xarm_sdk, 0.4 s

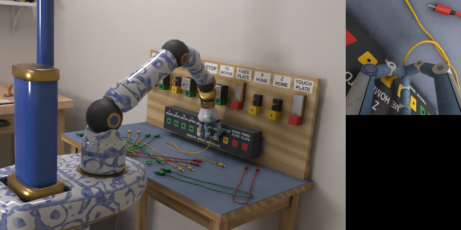R 662 108 69, 19 -2 -98, -41 90 -10, 0, tips 0 -4 132, 9 6 132, -6 8 133. Base. Camera -678 -1104 582, 66 72 -23, 75 -66 7
arm.set_servo_cartesian([661.9, 107.7, 69.4, -174.2, 9.4, -154.4])
arm.set_gripper_position(3)
arm.move_thumb(0.0, -4.1, 132.3)
arm.move_index(8.6, 6.2, 131.5)
arm.move_middle(-6.0, 8.0, 133.4)
base.move(0.0, 0.0, 0.0)

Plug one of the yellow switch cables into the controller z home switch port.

arm.set_servo_cartesian([683.1, 106.1, 69.8, -174.1, 10.1, -154.5])
arm.set_gripper_position(170)
arm.move_thumb(0.0, 18.1, 109.3)
arm.move_index(-19.1, -10.6, 98.9)
arm.move_middle(23.8, -13.1, 94.8)
base.move(0.2, 0.0, 0.0)
